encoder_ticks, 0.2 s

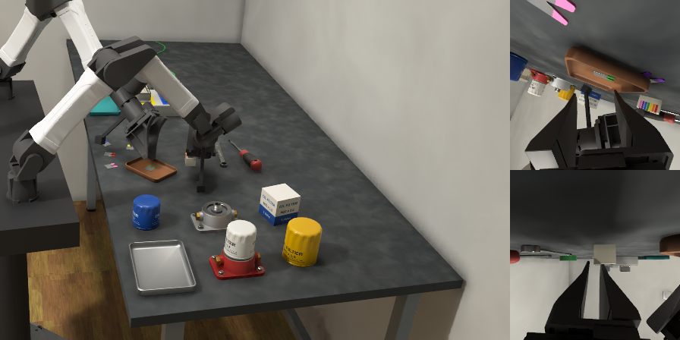R joints 7 43 93 13 35 -47, 533 -120 32, 20 85 -49, -96 27 9, 15. L joints 46 35 111 -22 79 22, 397 -115 41, 43 -72 -55, 61 68 -41, 50. Camera -40 -1645 843, 40 80 -46, 91 -39 12
2129,2542,3103,2191,2448,1508,15,2567,2444,3313,1796,2945,2302,50

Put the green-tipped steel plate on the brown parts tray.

2129,2542,3103,2192,2448,1508,15,2567,2444,3319,1796,2945,2302,50
